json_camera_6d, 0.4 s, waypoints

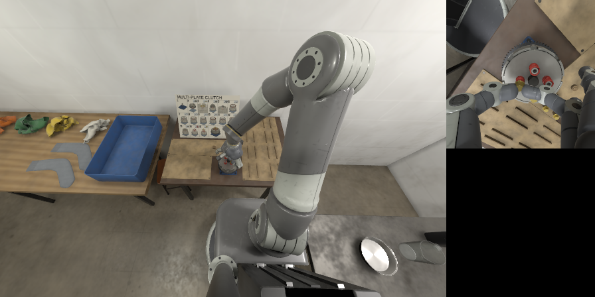R 49 73 864, 0 55 84, -60 -67 44, 4, tips 0 -16 158, 30 101 174, 0 12 160, -30 101 174. Camera 874, 0 -55 -84
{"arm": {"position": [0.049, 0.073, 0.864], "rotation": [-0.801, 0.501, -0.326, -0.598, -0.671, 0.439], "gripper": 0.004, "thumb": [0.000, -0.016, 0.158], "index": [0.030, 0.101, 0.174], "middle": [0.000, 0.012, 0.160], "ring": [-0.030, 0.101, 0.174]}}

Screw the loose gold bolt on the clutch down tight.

{"arm": {"position": [0.051, 0.073, 0.864], "rotation": [-0.969, -0.208, 0.136, 0.249, -0.810, 0.531], "gripper": 0.000, "thumb": [0.000, -0.013, 0.156], "index": [0.030, 0.101, 0.174], "middle": [0.000, 0.006, 0.157], "ring": [-0.030, 0.100, 0.174]}}
